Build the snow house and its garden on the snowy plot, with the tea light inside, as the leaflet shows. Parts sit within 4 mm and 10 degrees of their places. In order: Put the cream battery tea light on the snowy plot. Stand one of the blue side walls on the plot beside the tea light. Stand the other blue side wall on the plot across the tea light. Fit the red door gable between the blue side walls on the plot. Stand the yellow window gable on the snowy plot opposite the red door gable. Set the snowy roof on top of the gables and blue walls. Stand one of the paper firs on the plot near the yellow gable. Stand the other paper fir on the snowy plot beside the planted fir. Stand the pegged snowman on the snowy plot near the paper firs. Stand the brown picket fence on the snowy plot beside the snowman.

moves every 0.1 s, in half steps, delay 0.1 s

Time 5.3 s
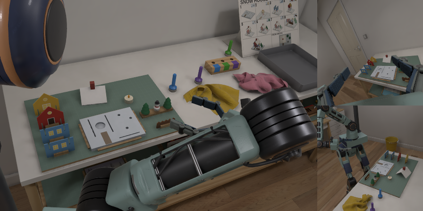C541 R529651418413508549549511586138e552582336

hold
B500499500
B502497501
B504493503
B506489505
B507486506
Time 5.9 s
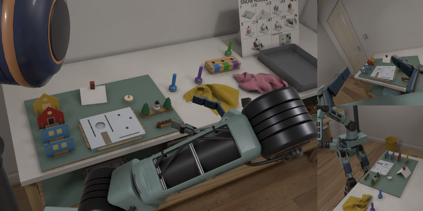C541 R531651420413508548549511587138e555582338

B508483507
B510480509
B512477510
B514475511
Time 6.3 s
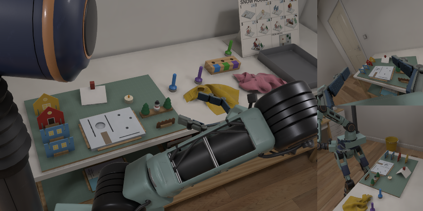C541 R536651425412508546547511588138e563582344

B515472512
B516469513
B517467514
B518466515
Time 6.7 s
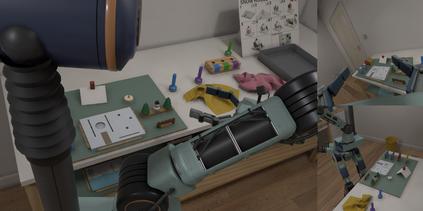C541 R547651435410508542543511590138e576582354

B519464515
B520463516
B520463516
B520462516
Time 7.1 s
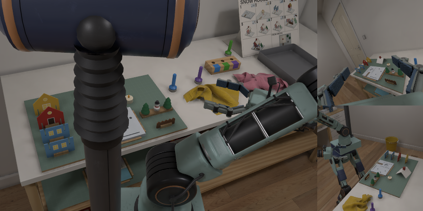C541 R556651445408508538539511591138e590582368

B520462516
B521461517
B520461517
B520462516
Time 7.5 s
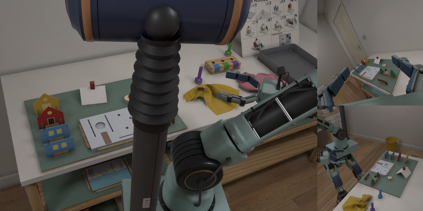C541 R567651457406508534534511593138e605582382

B519463516
B519465515
B518467514
B517469514
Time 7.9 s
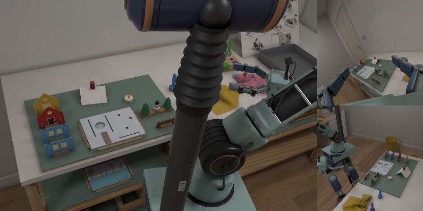C541 R576651469405507529530511595138e617582395

B516470513
B514472512
B513475511
B511478510
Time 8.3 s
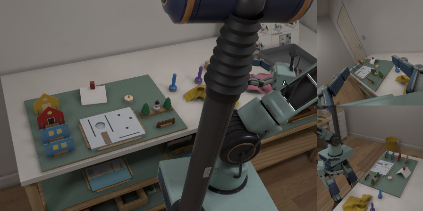C541 R583651479404508526526511596138e627582407

B510481508
B508484506
B507487505
B505491504
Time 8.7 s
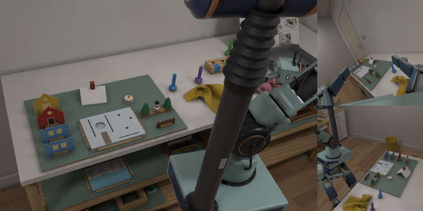C541 R588651486403507523524511596138e633582414

B503494503
hold
hold
hold
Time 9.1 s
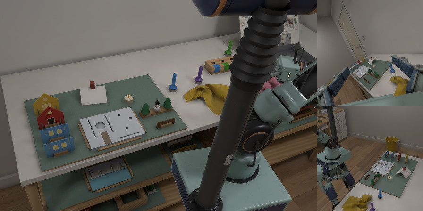C541 R589651488403507523523511597138e634582415

hold
hold
R473506500503498495460
R446514501505494489460
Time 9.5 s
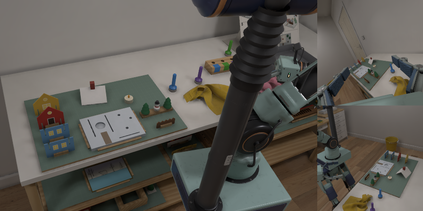C541 R585652487403510522523509597133e633582415

R428518501511490483460
R430520502513486477460
R433520501518482473460
R441518503518482471460
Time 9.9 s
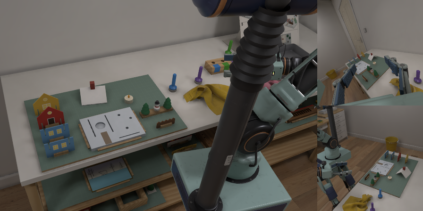C541 R571656488403522514514497599086e626576419

R448516502520482472474
R451516501519480474500
R451518501519480474500e469480509
R453516501520480476500e470482508
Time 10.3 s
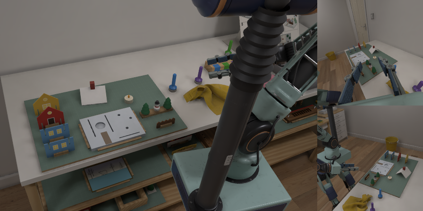C541 R559660488409542504494479598060e618571422

R455516501522478477500
R454516502522478477500
R456516503521478479500
R457516501523476480500
